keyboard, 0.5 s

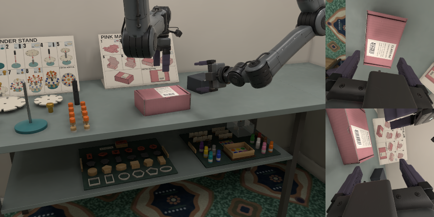R 156 355 1226, -60 26 76, -10 -96 25, 94. L -5 326 1282, 0 100 -1, -37 1 93, 94. Base. Camera 522, 0 38 93, 100 -1 0

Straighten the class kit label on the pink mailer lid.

esc
